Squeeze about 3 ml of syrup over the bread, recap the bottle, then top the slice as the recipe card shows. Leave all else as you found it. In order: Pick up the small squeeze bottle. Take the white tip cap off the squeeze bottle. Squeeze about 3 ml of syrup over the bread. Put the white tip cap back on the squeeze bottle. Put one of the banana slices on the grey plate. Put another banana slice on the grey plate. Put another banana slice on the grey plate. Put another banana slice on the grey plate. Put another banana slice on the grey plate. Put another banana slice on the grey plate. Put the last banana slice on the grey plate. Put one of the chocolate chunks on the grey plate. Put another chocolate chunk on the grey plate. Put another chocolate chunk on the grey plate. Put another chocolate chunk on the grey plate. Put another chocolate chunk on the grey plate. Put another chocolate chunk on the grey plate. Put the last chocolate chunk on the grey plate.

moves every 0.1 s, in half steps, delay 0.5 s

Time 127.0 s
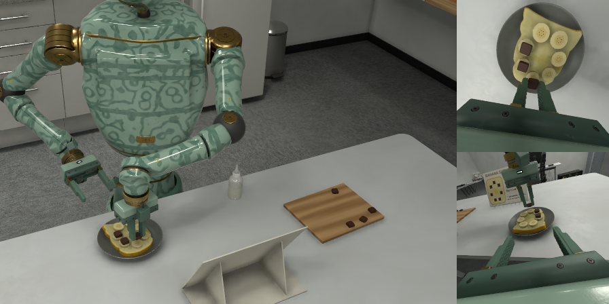C533 R420771602560531426422500437080e336733689 L455778564501600500578499563021e514708602

L500500500
hold
L501496501
L506480503
L518464504
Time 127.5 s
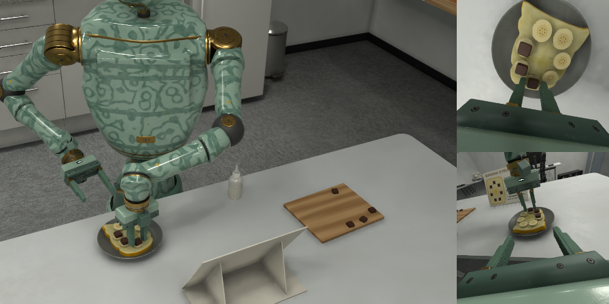C533 R420771602560531426422500437080e336733689 L455783564500600500578500563026e513711603

L560470513500504500500
L602482521500506500505
L625494527500506500500
L629498528
L629500531503504500500
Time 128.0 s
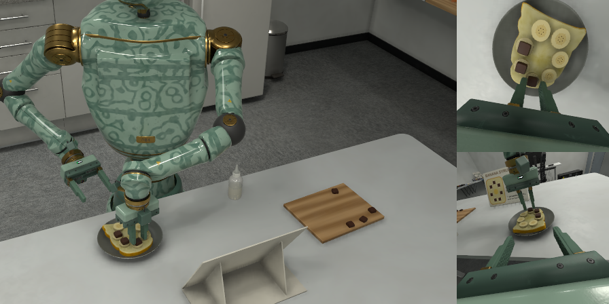C533 R420771602560531426422500437080e336733689 L456780564500600500578500563026e514710603

L629500528503506500500
L632502528500506500500
L631502529500506500500
L628500529501506499500
L628500527501506499500
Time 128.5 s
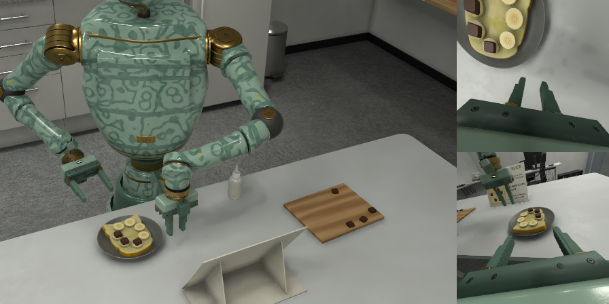C533 R420771602560531426423500437080e336733689 L488776571500600500581500559031e546706611

L629500528
L628500529499504499500
L628500527499506499500
L626500528501506499500
L628500527501504499500
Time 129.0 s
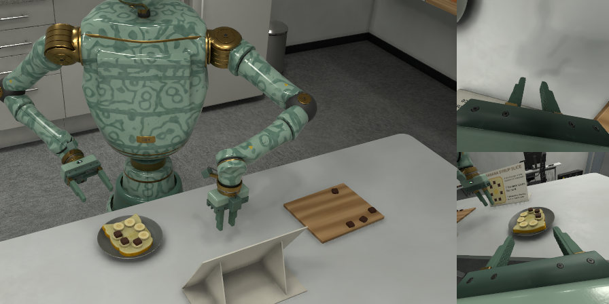C533 R420771602560531426423500437080e336733689 L520776578500600500584501555031e566703627

L629500528500506500500
L629500528499506499500
L629500528499506499500
L628500527
L628500527501506499500
